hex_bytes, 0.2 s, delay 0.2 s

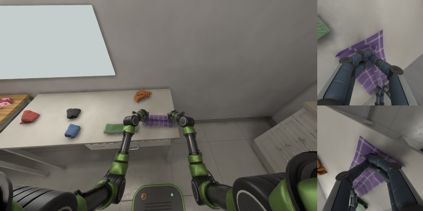R 94 766 516, -23 90 37, 48 43 -77, 0, tips 0 -9 146, 12 5 146, -12 5 146. L -100 765 526, 20 90 38, 43 -43 79, 0, tips 0 7 146, 12 -5 148, -12 1 146. Base. Head -3 49. Camera 1600, 0 75 66, 100 0 0

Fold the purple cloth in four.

8087F28086938017FEFFF80080080080080080080080080080A80C81296C7F5800FFF800800800800800800800800800800800800800800
